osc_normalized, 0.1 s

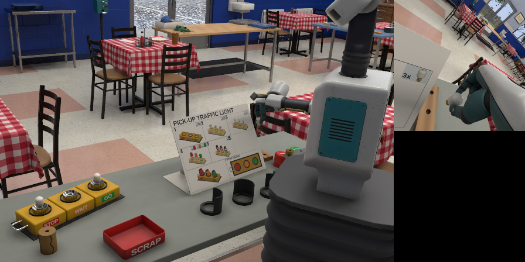R 420 -713 180, 9 -16 -98, 65 -73 18, 10, tips 15 28 125, 15 63 125, 7 44 65, -10 41 57, -21 40 52. Base. Camera -109 1124 854, 39 -85 -37, -90 -43 4

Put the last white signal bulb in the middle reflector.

[0.057, -0.027, 0.159, -0.065, -0.058, -0.036, 1.00, 0.000, 0.000, 0.000, 0.000, 0.000, 0.000, 0.000, 0.004, -0.010, -0.002, 0.003, -0.006, 0.000, 0.000, 0.000, 0.000, 0.000, 0.000]
